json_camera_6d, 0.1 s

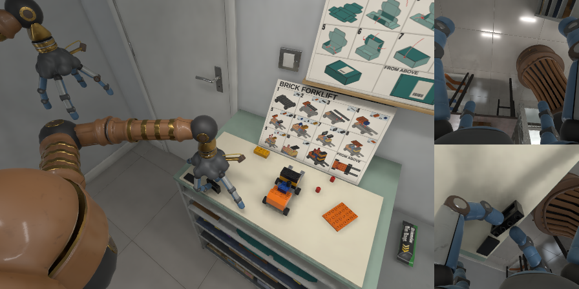R -15 151 843, 8 70 71, -73 53 -43, 21, tips 0 -20 163, 146 0 157, 0 20 163, -146 0 157. L -511 -173 811, 9 70 71, 95 -26 14, 195, tips 0 110 179, 110 0 179, 0 -110 179, -110 0 179. Base. Camera 748, -9 -69 -71
{"right": {"position": [-0.015, 0.151, 0.843], "rotation": [0.682, 0.480, -0.551, -0.726, 0.533, -0.434], "gripper": 0.021, "thumb": [0.000, -0.020, 0.163], "index": [0.146, 0.000, 0.157], "middle": [0.000, 0.020, 0.163], "ring": [-0.146, 0.000, 0.157]}, "left": {"position": [-0.511, -0.173, 0.811], "rotation": [-0.286, -0.667, 0.688, 0.954, -0.264, 0.141], "gripper": 0.195, "thumb": [0.000, 0.110, 0.179], "index": [0.110, 0.000, 0.179], "middle": [0.000, -0.110, 0.179], "ring": [-0.110, 0.000, 0.179]}, "base": [0.000, 0.000, 0.000]}

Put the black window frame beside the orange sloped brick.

{"right": {"position": [-0.015, 0.151, 0.843], "rotation": [0.682, 0.480, -0.552, -0.726, 0.533, -0.434], "gripper": 0.015, "thumb": [0.000, -0.016, 0.163], "index": [0.146, 0.000, 0.157], "middle": [0.000, 0.017, 0.163], "ring": [-0.146, 0.000, 0.157]}, "left": {"position": [-0.511, -0.173, 0.811], "rotation": [-0.286, -0.667, 0.688, 0.954, -0.263, 0.142], "gripper": 0.195, "thumb": [0.000, 0.110, 0.179], "index": [0.110, 0.000, 0.179], "middle": [0.000, -0.110, 0.179], "ring": [-0.110, 0.000, 0.179]}, "base": [0.000, 0.000, 0.000]}
